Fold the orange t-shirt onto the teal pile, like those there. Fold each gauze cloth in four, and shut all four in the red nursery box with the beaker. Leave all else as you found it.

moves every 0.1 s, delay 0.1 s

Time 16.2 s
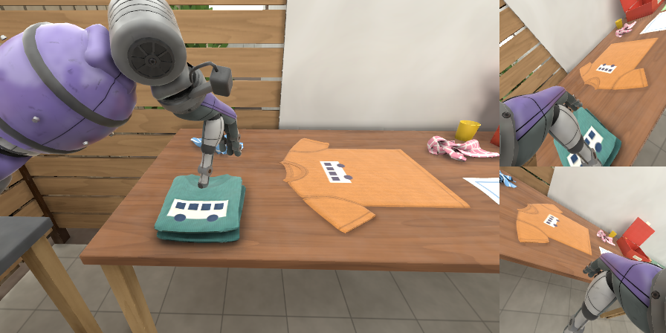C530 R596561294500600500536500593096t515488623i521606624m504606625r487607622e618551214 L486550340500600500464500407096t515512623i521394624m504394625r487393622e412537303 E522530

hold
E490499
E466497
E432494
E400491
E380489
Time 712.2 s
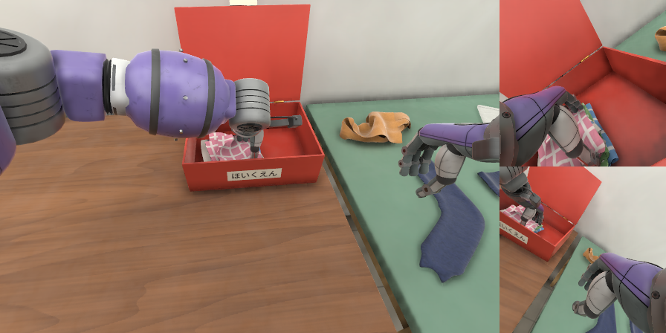C546 R569574315500600500496500600030t515524624i521569625m504569625r488570621e622523236 L500600360500600501510501401088t515505624i521402626m504401625r488401622e436529306 E509546

Lt501500501m499502501
hold
L499504500t501499501
L499503500m500502501
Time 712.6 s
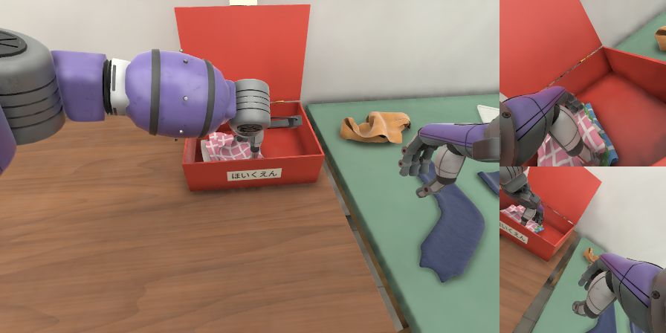C546 R569574315500600500496500600030t515524624i521569625m504569625r488570621e622523236 L500600360500600502510502401089t515506624i521402625m504401625r488401622e436529306 E509546

L499501500
L499498499
L499494499
L499491500t501499500m500501501
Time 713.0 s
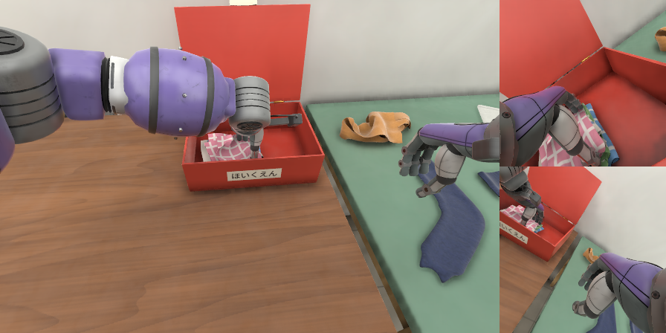C546 R569574315500600500496500600030t515524624i521569625m504569625r488570621e622523236 L500599360500600501510501401088t515505624i521401625m504402625r488401622e436529305 E509546

L500489500t500499500i500500501m500501501
L500488500
L500488500t499500500
L500487500i500501500m500499499
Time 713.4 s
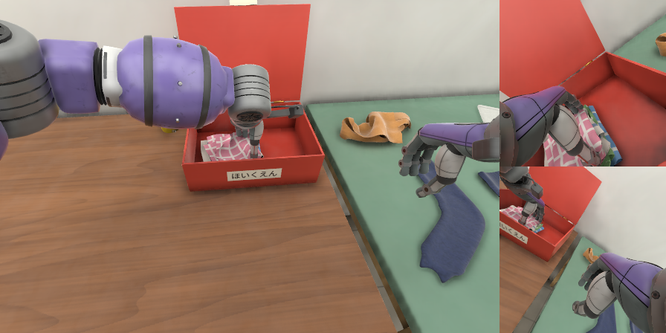C546 R569574315500600500496500600030t515524624i521569625m504569625r488570621e622523236 L500595360500600500511500401087t516504625i521401625m504403626r488401622e435527305 E509546

L500485500
L499484500
L499484500e499489499
L499483500500499500500
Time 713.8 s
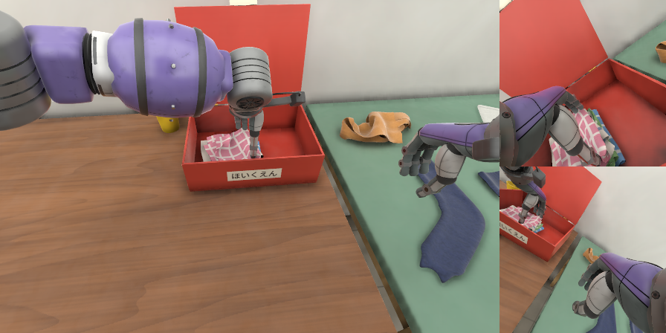C546 R569574315500600500496500600030t515524624i521569625m504569625r488570621e622523236 L500589360500600500510500401087t515504624i521402626m504402625r488401622e434524305 E509546

L499482500
L498482500
L498480500
L498479499499499500500
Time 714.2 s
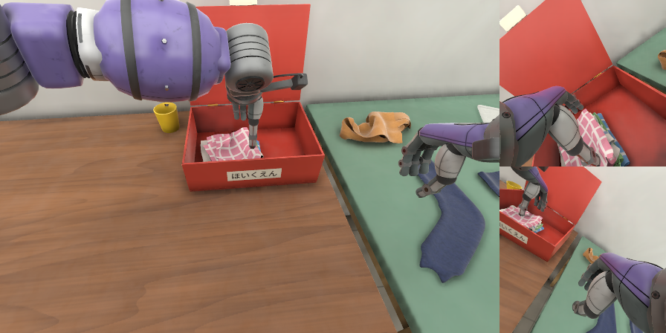C546 R569574315500600500496500600030t515524624i521569625m504569625r488570621e622523236 L499581360500600500511500401087t515504624i521402626m504402625r488401622e433520304 E509546

L498482499
L499486499
L499491500
hold
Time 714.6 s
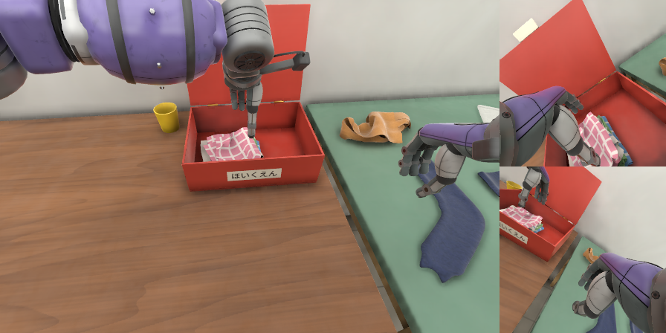C546 R569574315500600500496500600030t515524624i521569625m504569625r488570621e622523236 L498574359500600500512500401087t515504624i521402626m504402625r488401622e432517304 E509546

hold
hold
L496499500t500504500i500496500m500497500r500497500e497494498
L490496500m500496500r500496500e490494496
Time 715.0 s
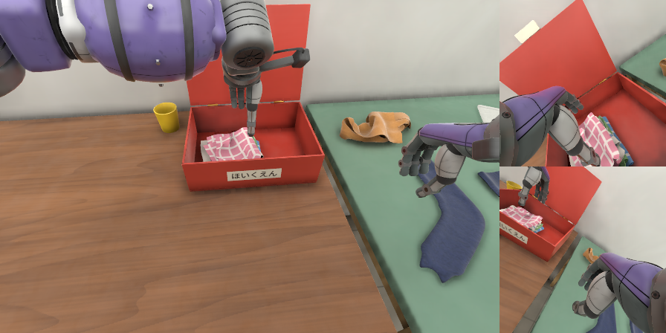C546 R569574315500600500496500600030t515524624i521569625m504569625r488570621e622523236 L498573360500600500512499401088t515504624i521402626m504402625r488401622e432516303 E509546

L482492500500501500500
L477490501500502500500t500501500
L475490502500502500500
L474491502500502500500
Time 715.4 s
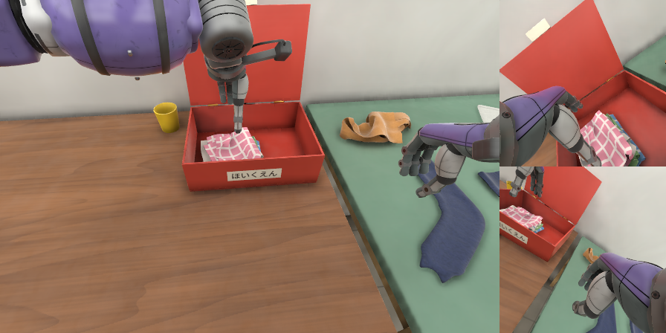C546 R569574315500600500496500600030t515524624i521569625m504569625r488570621e622523236 L490570360500600500510500401096t515509624i521398625m504398625r488397622e426514301 E509546

L474492502
L473492503500501500500
L473494504500502500500e481497490
L474496504
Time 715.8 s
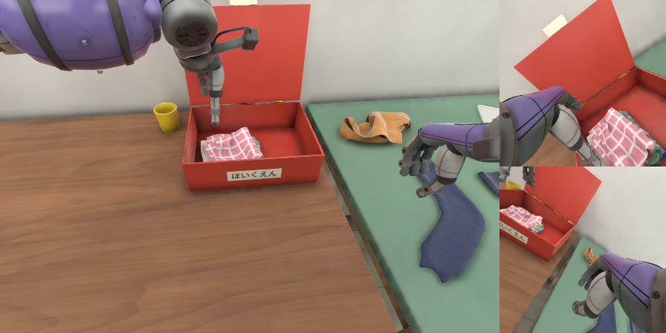C546 R569574315500600500496500600030t515524624i521569625m504569625r488570621e622523236 L481567361500600500509500400096t515509624i521398625m504398625r488397622e417514297 E509546

L474497506500501500500
L475498506500501500500
L474498507
L474499506500501500500
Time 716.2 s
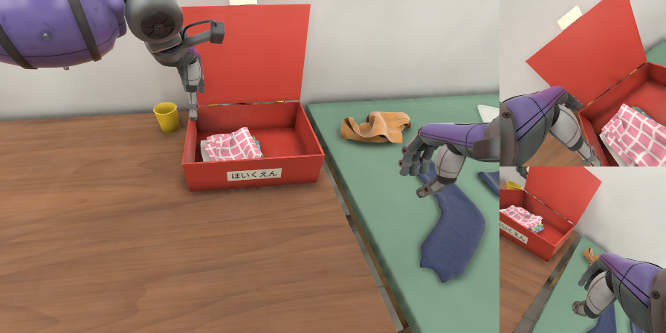C546 R569574315500600500496500600030t515524624i521569625m504569625r488570621e622523236 L469565363500600500506500400096t515509624i521398625m504398625r488397622e410514293 E509546

L474499506
L474499507500501500500e488499491
L474499507
L474499507500501500500
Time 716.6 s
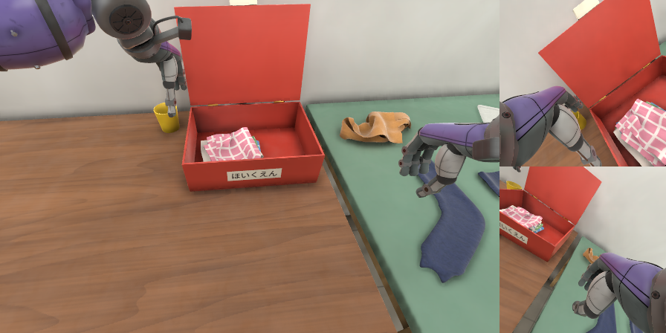C546 R569574315500600500496500600030t515524624i521569625m504569625r488570621e622523236 L458565366500600500505500400096t515509624i521398625m504398625r488397622e404515289 E509546

L473499507
L474499508
L479500507
L485500505
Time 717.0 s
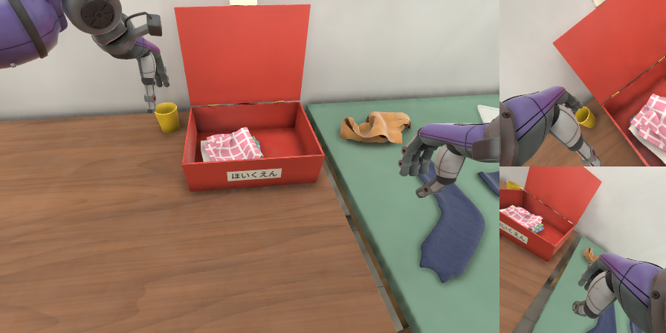C546 R569574315500600500496500600030t515524624i521569625m504569625r488570621e622523236 L447565368500600500504500400096t515509624i521398625m504398625r488397622e400517286 E509546

L493500502
hold
hold
L499502505t500497500i500501500m500503500r500502500
L498504511t500495500i500503500m500505500r500504500
